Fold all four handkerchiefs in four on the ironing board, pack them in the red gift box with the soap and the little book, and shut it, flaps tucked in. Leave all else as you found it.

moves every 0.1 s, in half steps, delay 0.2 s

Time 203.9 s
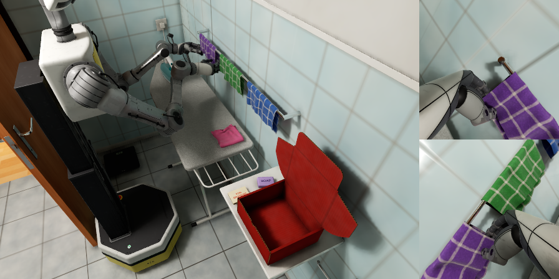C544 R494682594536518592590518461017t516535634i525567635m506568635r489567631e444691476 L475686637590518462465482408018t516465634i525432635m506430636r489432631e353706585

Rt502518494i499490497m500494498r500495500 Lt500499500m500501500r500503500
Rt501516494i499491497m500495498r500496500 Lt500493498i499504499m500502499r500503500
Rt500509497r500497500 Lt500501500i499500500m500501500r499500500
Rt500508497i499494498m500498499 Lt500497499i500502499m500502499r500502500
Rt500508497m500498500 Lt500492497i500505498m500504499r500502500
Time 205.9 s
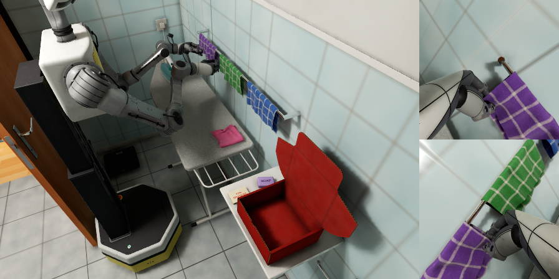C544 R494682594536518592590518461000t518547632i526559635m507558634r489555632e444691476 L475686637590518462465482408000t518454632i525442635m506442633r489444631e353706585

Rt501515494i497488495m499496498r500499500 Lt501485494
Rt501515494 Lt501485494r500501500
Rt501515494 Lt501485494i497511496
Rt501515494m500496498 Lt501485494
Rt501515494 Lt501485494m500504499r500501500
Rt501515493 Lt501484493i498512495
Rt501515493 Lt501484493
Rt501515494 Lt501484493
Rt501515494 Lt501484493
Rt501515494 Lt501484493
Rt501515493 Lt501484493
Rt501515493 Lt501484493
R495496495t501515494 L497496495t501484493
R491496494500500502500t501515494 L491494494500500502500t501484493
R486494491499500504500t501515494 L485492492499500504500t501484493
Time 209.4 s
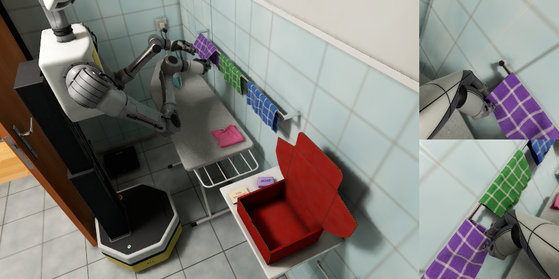C544 R483679589533526591588527461000t518548632i526560635m506558634r489554632e441693474 L465682633588526460467473410000t518453633i524442635m507443634r489446631e346706587

Rt501515494 Lt501484493
Rt501515493 Lt501484493
Rt501515493 Lt501484493
R497498497t501515493m500495498 L497496495t501484493
R495496495500500502500t501515494 L493494494t501484493
R491494494t501515494e510492500 L489492493500500502500t501484493
R487492493497500503500t501515494e516490500 L487488493499500504500t501484493
R484488490497500505500t501515494e508492502 L486486491499500506500t501484493
R482486490496500507500t501515494r500499500e503496505 L482484490496500507500t501484493
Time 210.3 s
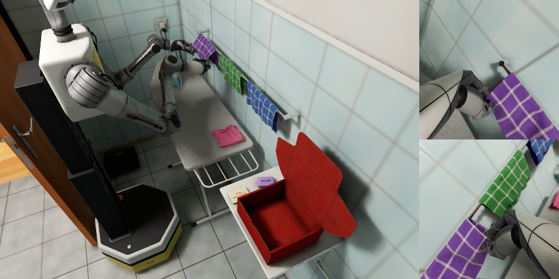C544 R482679589532527591588528460000t518548632i526560635m506557634r489554632e443692474 L463681632587527460467473410000t518453633i524442635m507443634r489446631e345706587

R478486489496500507500t501515493e507492504 L476480488496500507500t501484493
R474484488496500507500t501515493i497487495e505494505 L472480487496500509500t501484493
R473484485496500509500t501515494e500496508 L473478485498500510500t501484493
R473486485495500511500t501515494e508492508 L473480485498500510500t501484493
R472486487495500511500t501515494e517484506 L473482485495500511500t501484493
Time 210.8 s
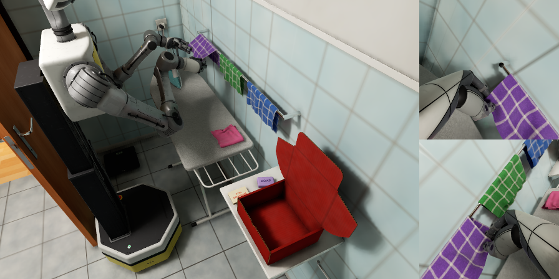C544 R477676586530532590586532460000t518547632i526559635m506557634r489553632e443692475 L458678630586532460470468410000t518453633i524442635m507443634r489446631e342704590

R472488487496500509500t501515493e513488507 L472484487495502511500t501484493
R473490485496500509500t501515493e506492508 L472486487496502509500t501484493
R473494485495500511500t501515493e504494507 L473490485496500509500t501484493
R473494485496500509500t501515494e501494506 L473490483498500510500t501484493
R473494483496500507500t501515494e505494503 L471492483498500508500t501484493
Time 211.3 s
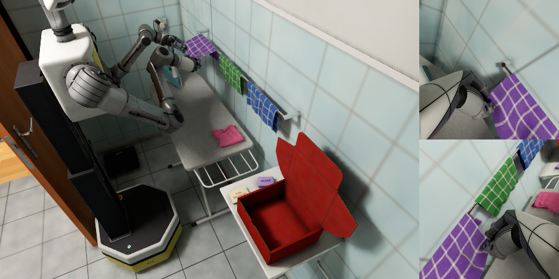C544 R469674583527538588582538458000t518547632i525559636m506557634r489553632e446689477 L451674627583538458473462412000t518453633i524442635m507443634r489446631e339702594

R472496481496500507500t501515494e501498502 L471494483496502507500t501484493
R472496481496500507500t501515493e495502503 L472494481496502507500t501484493
R472496481496498507500t501515493e493504504 L472494479498500508500t501484493
R474496482497498505500t501515493e502498500 L474494480498500508500t501484493
R476496480497500505500t501516494e502498500 L476494478496502507500t501484493
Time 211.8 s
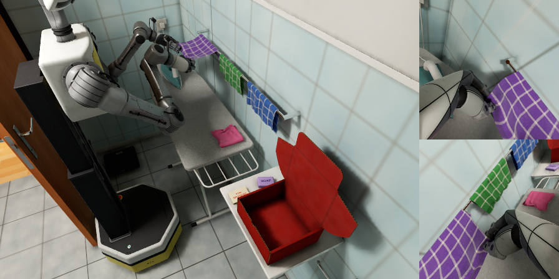C544 R462673579524543587579543457000t518547632i525559636m506557634r489553632e445689477 L443673623580543457476457413000t518453633i524442635m507443634r489446631e334700596

R480496479496500507500t501516494e496500501 L480494479496502507500t501484493
R484498480498500508500t501516494e493504503 L486496482498500508500t501484493
R490498483499500506500t501516493 L490498483499500506500t501484493
R493498484497500503500t501516493 L493498484t501484493
R496498483t501516493 L496496483t501484493
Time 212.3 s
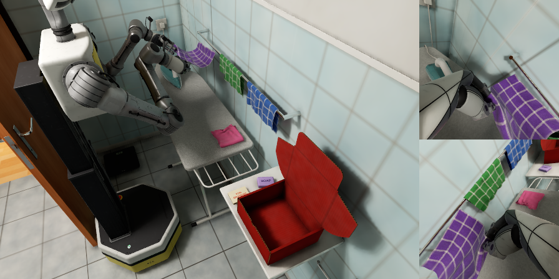C544 R457673574521546586577547456000t518548633i526560636m506557634r489553632e444690477 L438673618577547456479454414000t518453633i524442635m507443634r489446631e332699597

R498500481t501516493 L498498481t501484493
R501500480t501516493 L501500480t501484493
R501500478t501516493 L501500478t501484493
R502500476t501516493 L503496478t501484493e520512484
R504502474t501516493 L504492482502498499500t501484493e597548420
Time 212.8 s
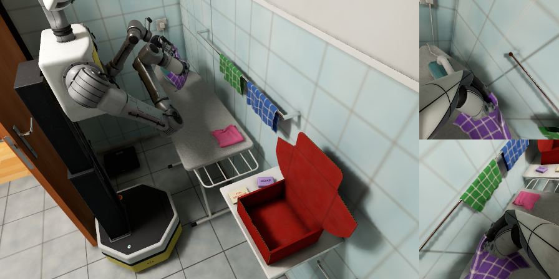C544 R457673570521548586576547456000t518548633i526560636m506557634r489553632e444692474 L438673613577547456479453414000t518453633i524442635m507443634r489446631e333700595

R504502472t501516493 L505498477502500500500t501484493e678570346
R509502469t501516493 L508508465t501484493e709546319
R509502469t501516493 L511508460497502503500t501484493e683506341
R507502471t501516493 L509506461t501484493e640484376
R504502472t501516493 L508506467t501484493e595478409
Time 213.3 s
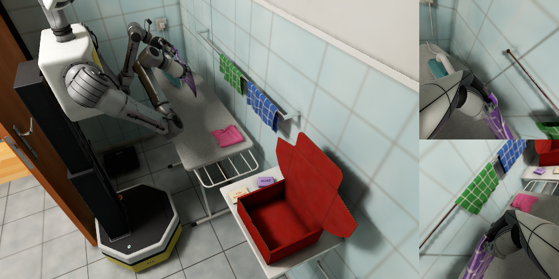C544 R458674564521548585576547456000t518548633i526560636m506557634r489553632e445694468 L439674608577547456479454414000t518453633i524442635m507443634r489446631e371710562

R504502474t501516493 L506504475t501484493e557484439
R505502477t501516493 L506502481t501484493e534488461
R505502481t501516493 L503500488t501484493e517494479
R504500484t501516493 L501500494t501484493
R502500490t501516493 Lt501484493
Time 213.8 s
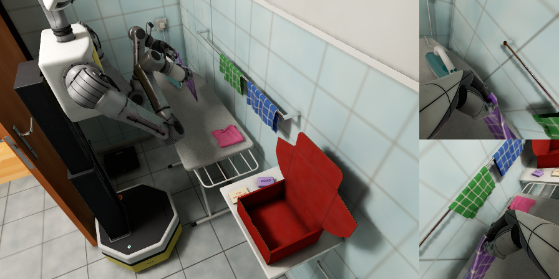C544 R460675557521548586577547456000t518548633i526560636m506557634r489553632e446695462 L441675602576547456479453414000t518453633i524442635m507443634r489446631e385706546

Rt501516493 Lt501484493
R499498498t501516493 Lt501484493
Rt501516493 Lt501484493
Rt501516493 Lt501484493
Rt501516493 Lt501484493
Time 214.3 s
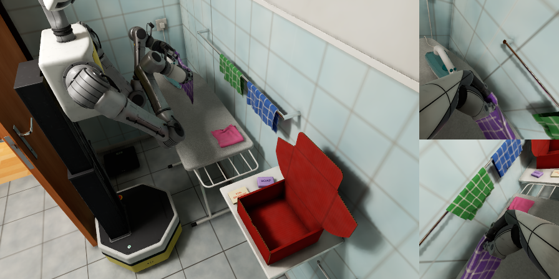C544 R461675556521548585576547456000t518548633i526560636m506557634r489553632e446695461 L442675602576547456479453414000t518453633i524442635m507443634r489446631e385706546

Rt501516493 Lt501484493
Rt501516493 Lt501484493
Rt501516493 Lt501484493
Rt501516493 Lt501484493
Rt501516493 Lt501484493
